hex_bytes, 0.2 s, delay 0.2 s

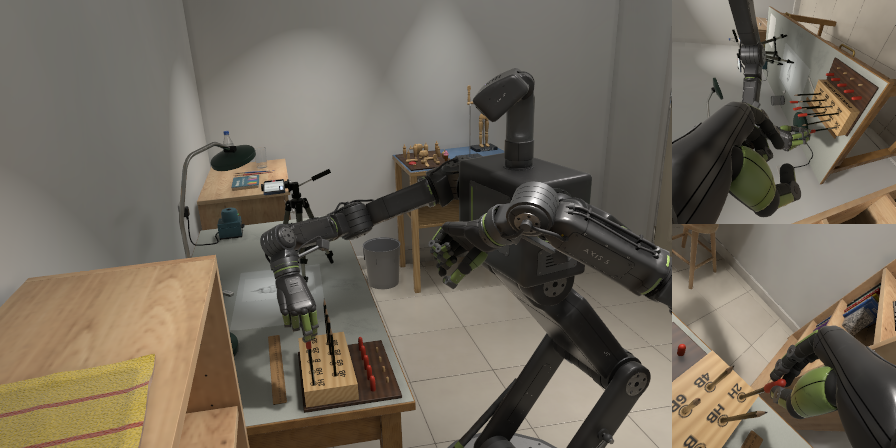R -119 646 1061, 1 100 1, 35 0 -94, 3, tips 15 37 124, 23 54 125, 6 56 125, -11 43 56, -22 42 51. L 148 436 862, -67 74 -4, 4 -2 -100, 10, tips 18 -29 106, 18 -64 108, 7 -44 74, -10 -40 66, -21 -39 60. Base. Camera 837, -3 34 94, 100 8 0

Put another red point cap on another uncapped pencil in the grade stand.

8007FC81F800800800FFF800800800800800800800800800800800800800800800800800800800800800E5D800800800800800800800800800800800800800800800800800800
